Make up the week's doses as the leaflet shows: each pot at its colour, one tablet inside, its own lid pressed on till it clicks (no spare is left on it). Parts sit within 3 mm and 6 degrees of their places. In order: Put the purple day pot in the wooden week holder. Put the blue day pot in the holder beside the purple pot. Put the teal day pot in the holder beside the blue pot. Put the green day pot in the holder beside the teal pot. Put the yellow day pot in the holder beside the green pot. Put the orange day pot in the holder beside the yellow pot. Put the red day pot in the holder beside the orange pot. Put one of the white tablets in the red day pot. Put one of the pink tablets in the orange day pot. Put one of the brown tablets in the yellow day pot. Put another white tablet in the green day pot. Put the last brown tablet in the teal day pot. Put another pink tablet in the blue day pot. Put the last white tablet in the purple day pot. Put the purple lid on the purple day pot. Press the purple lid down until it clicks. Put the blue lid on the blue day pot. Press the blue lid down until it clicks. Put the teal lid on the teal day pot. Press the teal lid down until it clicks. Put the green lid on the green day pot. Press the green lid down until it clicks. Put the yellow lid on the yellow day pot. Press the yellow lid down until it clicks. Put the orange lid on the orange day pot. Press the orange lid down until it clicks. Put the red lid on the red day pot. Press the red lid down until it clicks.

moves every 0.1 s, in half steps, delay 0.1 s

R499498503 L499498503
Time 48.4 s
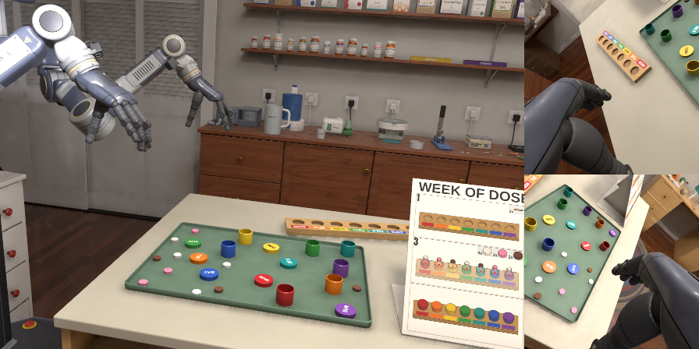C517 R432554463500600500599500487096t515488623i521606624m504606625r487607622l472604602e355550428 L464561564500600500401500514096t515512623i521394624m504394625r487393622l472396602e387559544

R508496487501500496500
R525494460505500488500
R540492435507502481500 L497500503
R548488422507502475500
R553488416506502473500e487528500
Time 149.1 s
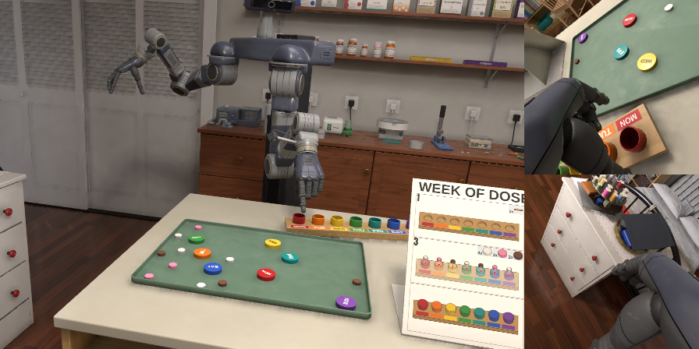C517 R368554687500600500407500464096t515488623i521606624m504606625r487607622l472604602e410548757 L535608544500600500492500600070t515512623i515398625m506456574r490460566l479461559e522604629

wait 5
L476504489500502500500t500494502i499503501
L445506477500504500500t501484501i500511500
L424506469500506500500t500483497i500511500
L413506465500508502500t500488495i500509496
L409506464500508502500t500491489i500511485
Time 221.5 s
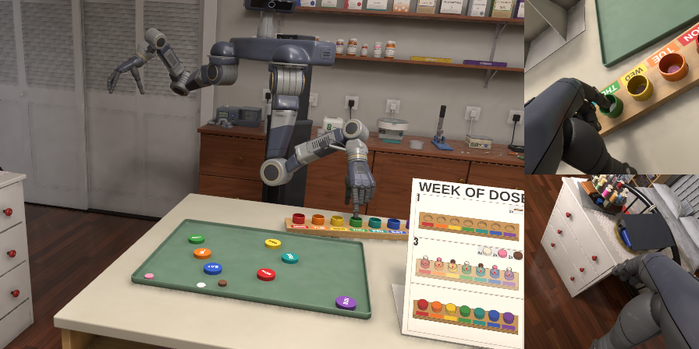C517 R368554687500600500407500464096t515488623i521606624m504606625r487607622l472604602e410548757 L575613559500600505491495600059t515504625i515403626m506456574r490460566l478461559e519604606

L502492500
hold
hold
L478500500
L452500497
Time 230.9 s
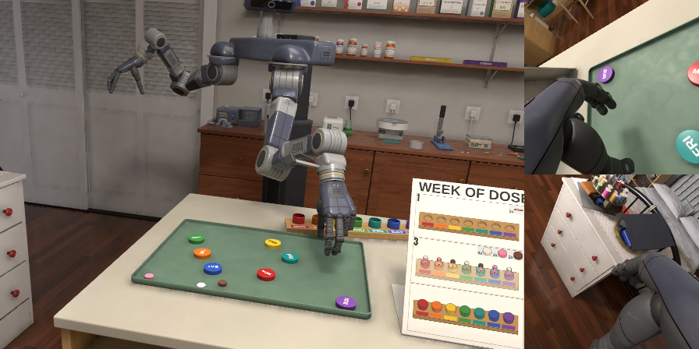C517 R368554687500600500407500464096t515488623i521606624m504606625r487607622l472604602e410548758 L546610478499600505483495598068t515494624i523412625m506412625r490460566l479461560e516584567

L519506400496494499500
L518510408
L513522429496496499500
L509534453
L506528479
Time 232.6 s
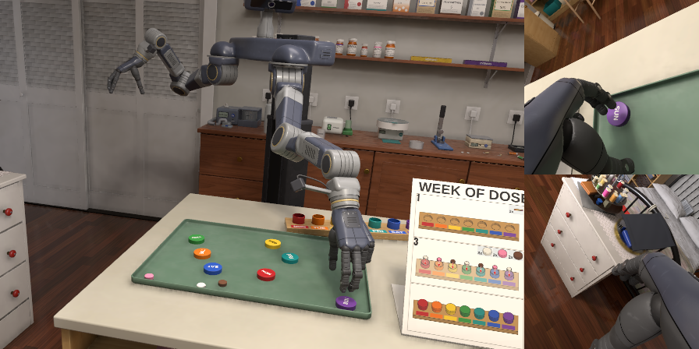C517 R368554686500600500407500464096t515488623i521606624m504606625r487607622l472604602e410548758 L549616455499600503479497598068t515494624i523412625m506412625r490460566l479461560e525567554

L504526503
L504520503
L500510508
L497502516
L495502526
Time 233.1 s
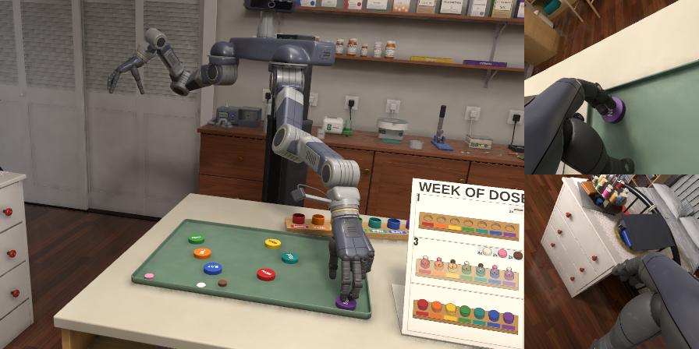C517 R368554686500600500407500464096t515488623i521606624m504606625r487607622l472604602e410548758 L550622456499600503479497598068t515494624i523412625m506412625r490460566l479461560e525570555

L496500532
L495500536
L493500535
L494500533
L496500534
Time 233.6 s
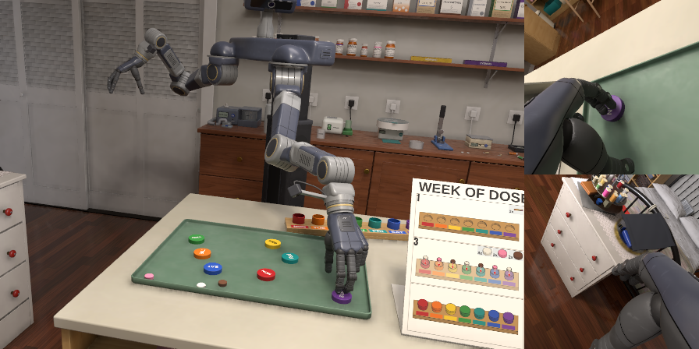C517 R368554687500600500407500464096t515488623i521606624m504606625r487607622l472604602e410548758 L548622464499600503479497598068t515494624i523412625m506411625r490460566l479461560e520579562

L497500528
L496498522
L500484512
L501470504
L502474500
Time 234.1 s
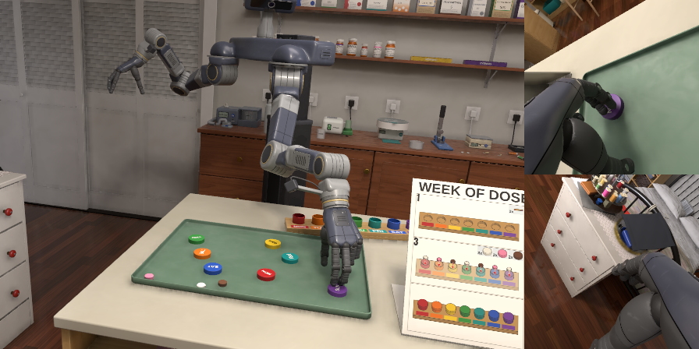C517 R368554687500600500407500464096t515488623i521606624m504606625r487607622l472604602e410548758 L547620469499600503479497598068t515494624i523412625m506412625r490460566l479461560e518582565

hold
hold
hold
L506498479498508500500t500494500i500505500m500505500
L511498455496516499500
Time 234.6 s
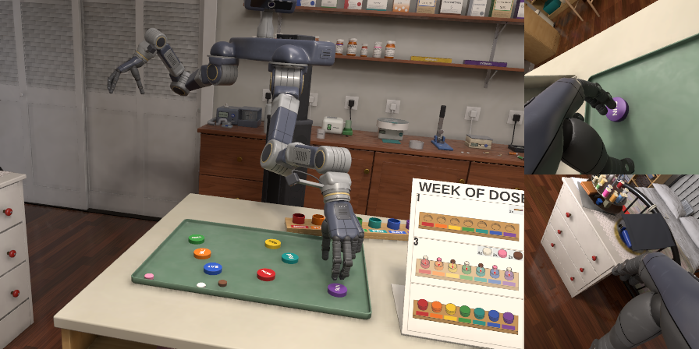C517 R368554687500600500407500464096t515488623i521606624m504606625r487607622l472604602e410548758 L547618469499600503480497598067t515494624i523412625m506412625r490460566l479461560e519580563

L512498447496516499500t500495500i500505500m500505500
L511498453496514499500i500501500m500501500
L507498473496508499500t500494500i500503500m500503500r500499498l500499499
Lt500499500i500501500m500501500r500500499l500499500
Lt500495500i500504500m500503500r500500499l500500499
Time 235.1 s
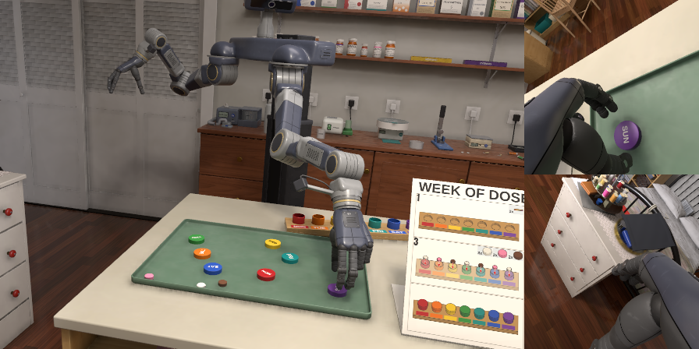C517 R368554686500600500407500464096t515488623i521606624m504606625r487607622l472604602e410548758 L549618458500600501491499600053t515486624i523418625m506418625r490460565l479461559e525572557

Lt500501500i500501500m500501500r500500501l500500501
L502500502
L502516502
L502532502500502500500
L502532502
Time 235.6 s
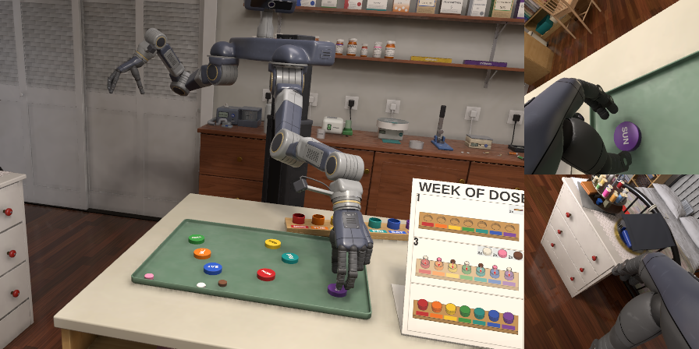C517 R368554687500600500407500464096t515488623i521606624m504606625r487607622l472604602e410548758 L549620458500600500491500600052t515486624i523420625m506420625r490460566l479461560e525572557

L502522500498500500500
L500512502
hold
hold
Lt500495500i500505500m500505500
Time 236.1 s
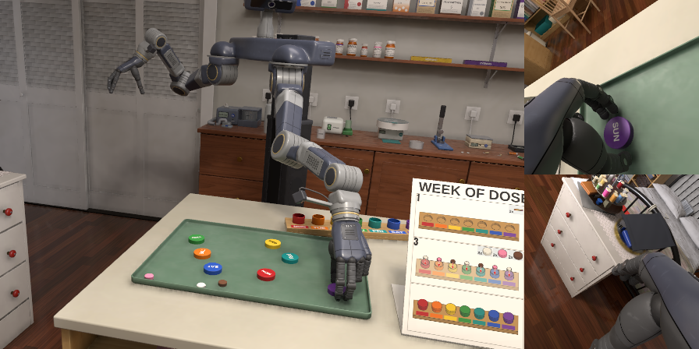C517 R368554687500600500407500464096t515488623i521606624m504606625r487607622l472604602e410548758 L550624458500600500492500600052t515486624i523420625m506420625r490460566l479461560e525573557

hold
Li500505500m500505500
Lt500496500i500505500m500505500
Lt500496500i500505500m500505500
Lt500496500i500505500m500505500
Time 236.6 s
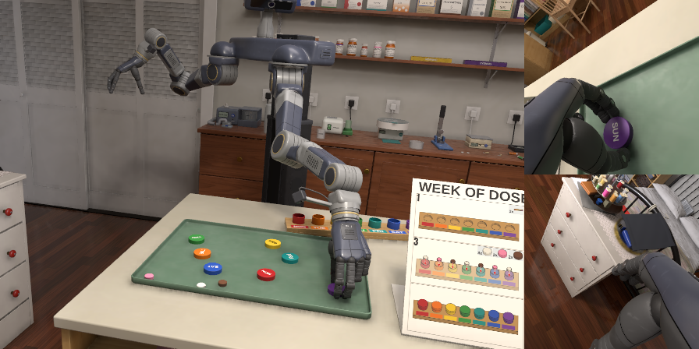C517 R368554687500600500407500464096t515488623i521606624m504606625r487607622l472604602e410548758 L549624458500600500492500600039t515482624i523428625m506428625r490460566l479461560e525573557

Lt500501500i500505500m500505500
Lt500496500i500501500m500501500
Lt501490499i500503499m500502499r500500498l500500498
Lt501483497i500504499m500504498r500500497
L502486500i499506499m500506498r500500497l501500497
L502460500t501484497i499509498m500508498r500500497
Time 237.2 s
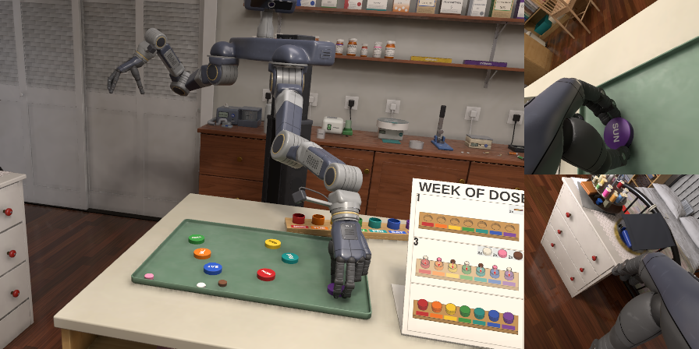C517 R368554687500600500407500464096t515488623i521606624m504606625r487607622l472604602e410548758 L550624458500600500492500600035t515479624i524429626m506429625r490460564l479461558e525573557

L512438514t501486497r500500497l501499498
L529436540r500500497l500500498
L547454564t501485497r500500497l500500498
L559476576
L564492581r500499497l500499498
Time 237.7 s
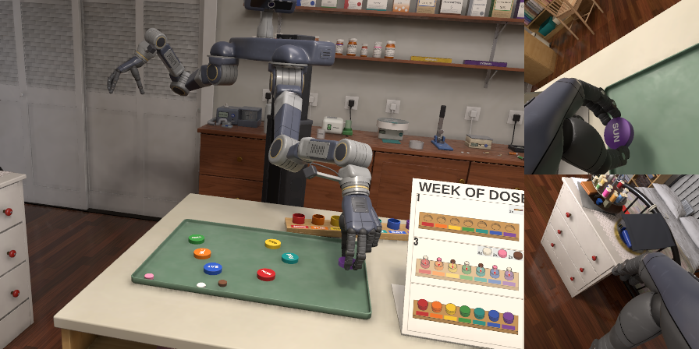C517 R368554687500600500407500464096t515488623i521606624m504606625r487607622l472604602e410548758 L558611469500600499492501600035t515480624i524430625m506430625r490460559l479460554e525579562

L565498584
L565500584
L565502584r499499499l500499498
L565502584
L564500583
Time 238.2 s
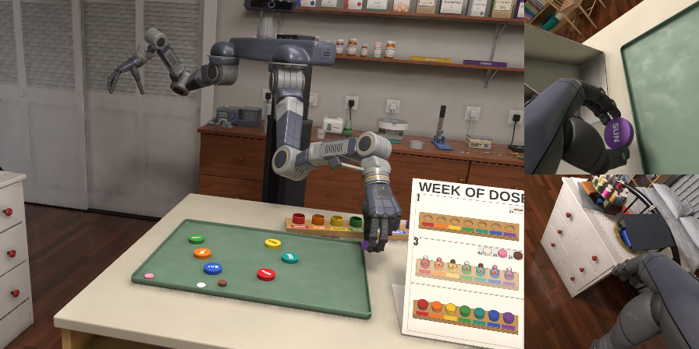C517 R368554687500600500407500464096t515488623i521606624m504606625r487607622l472604602e410548758 L576611492500600499492501600035t515480624i524430625m506430625r490458557l478458551e529587571

L564500583r500499499
L565500584
L565500584
L564498581
L564500581
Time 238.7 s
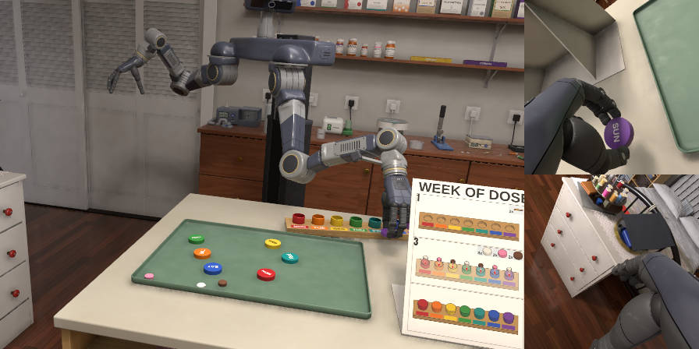C517 R368554687500600500407500464096t515488623i521606624m504606625r487607622l472604602e410548758 L593611514500600499492501600035t515480624i524430625m506430625r490457556l478458551e535591577

L564500583
L564500583
L564500581
L562498579
L561498577
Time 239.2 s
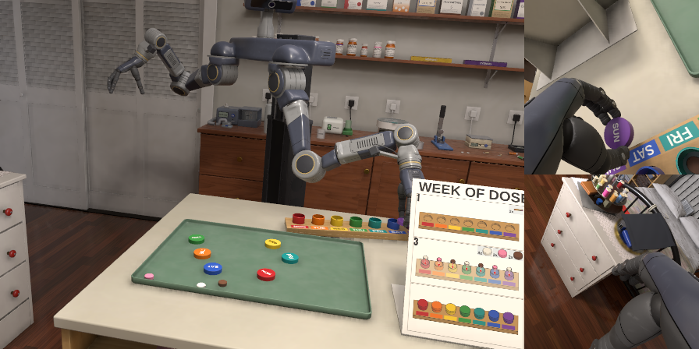C517 R368554687500600500407500464096t515488623i521606624m504606625r487607622l472604602e410548757 L610611536500600499492501600035t515480624i524430625m506430625r490457556l478458551e545590581

L550500567
L537500550
L523500529
L510500512
hold
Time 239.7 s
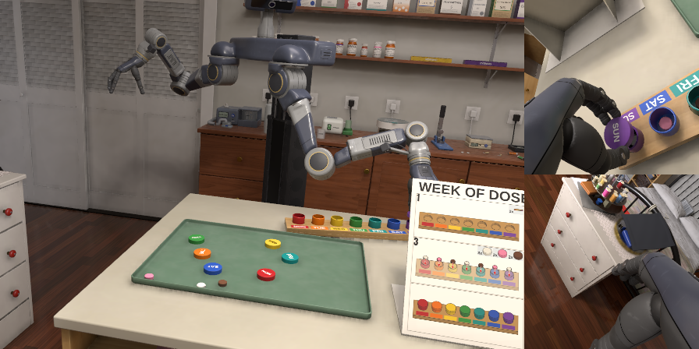C517 R368554687500600500407500464096t515488623i521606624m504606625r487607622l472604602e410548757 L619611548500600499492501600035t515480624i524430625m506430625r490457556l478458551e551589583

hold
hold
hold
L499506506488500500500
L498512510476500497500
L500514512470500496500
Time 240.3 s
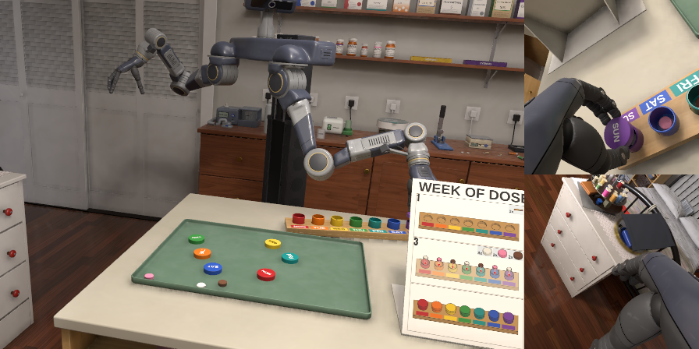C517 R368554687500600500407500464096t515488623i521606624m504606625r487607622l472604602e410548757 L618612548501600491492509599035t515480624i524430625m506430625r490457556l478458551e550590584

L500512510472500499500
L500512508482500499500
L502508502
L500506498
L499504494502500500500
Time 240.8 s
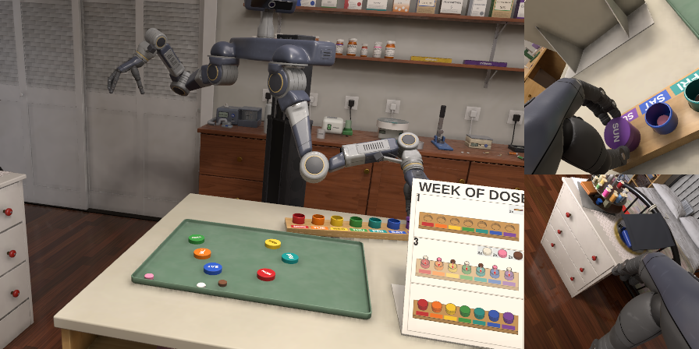C517 R368554687500600500407500464096t515488623i521606624m504606625r487607622l472604602e410548757 L619615549502597477492523597035t515480624i524430625m506430625r490457556l478458551e547593587

L501502494512500502500
L501502494522500502500
L501504494530500504500
L501506494530500504500
L502504498518500501500
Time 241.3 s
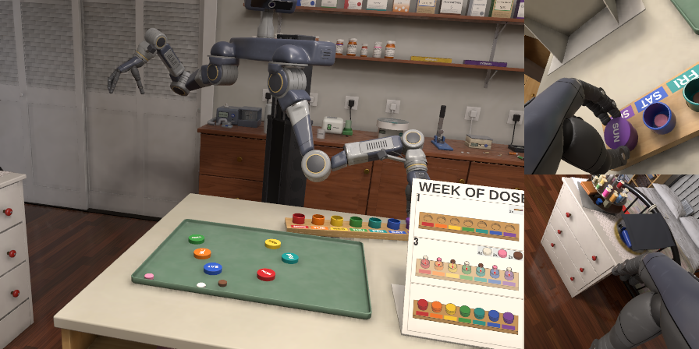C517 R368554687500600500407500464096t515488623i521606624m504606625r487607622l472604602e410548757 L618616548500600497492503600035t515480624i524430625m506430625r490457556l478458551e550590584

L502500500
hold
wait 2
Lt501492499i499504499m500504499
Lt501500500i500501500m500501500
Lt500501500i500498500m500498500
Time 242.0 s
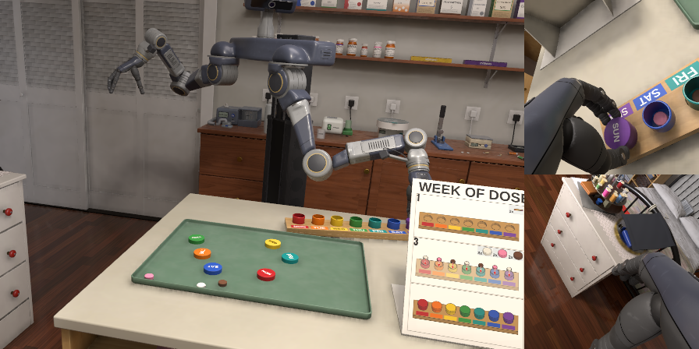C517 R368554687500600500407500464096t515488623i521606624m504606625r487607622l472604602e410548757 L619616547500600500492500600036t516480625i524429625m506430625r490457556l478458551e550590584

Lt500502500i500497500m500497500
Lt499503500i500496500m500496500
Lt499506500i500493500m500493500r500501502l500501501
Lt500503500r500503503l501503503
Lt500501500r500501506l501502505
